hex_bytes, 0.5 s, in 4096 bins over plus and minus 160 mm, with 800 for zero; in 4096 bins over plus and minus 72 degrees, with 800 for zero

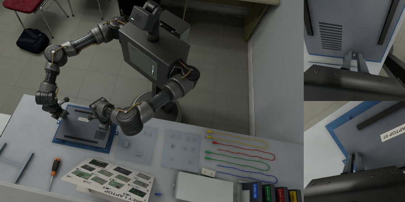R -566 1199 459, 0 100 0, 91 0 -41, 8. L -272 1198 400, 0 100 0, 29 0 96, 18. Base. Camera 1239, 0 90 44, 100 0 0

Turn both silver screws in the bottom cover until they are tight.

800800800800800800FFF7FA8007FE7FE7FF7C5FFF800800800
